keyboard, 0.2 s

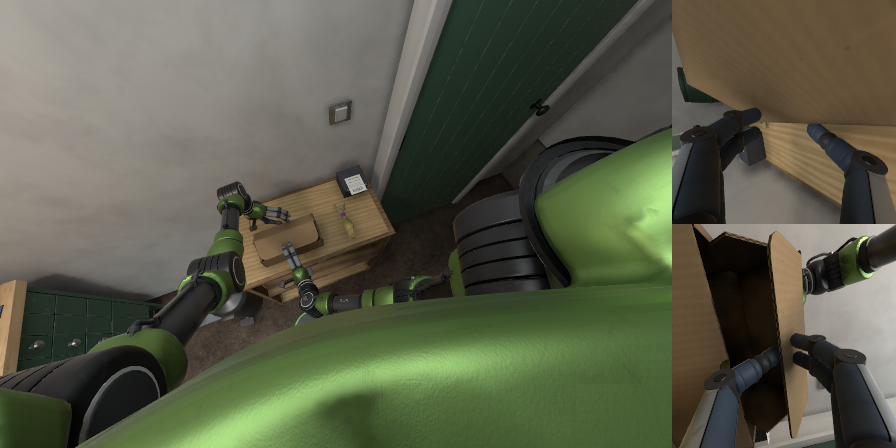R -181 868 275, -46 -14 88, 6 -99 -13, 7, tips 0 -8 142, 12 15 146, -12 16 147. L -220 898 406, 78 62 -4, -62 78 2, 50, tips 0 34 145, 12 -33 147, -12 -33 147. Base. Camera 1027, 0 92 40, 100 0 0

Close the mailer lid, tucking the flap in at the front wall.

R> f3 s1 k9 l5 z35 thumb 0 -12 2 index 0 14 0 middle 0 14 -1 L> x2
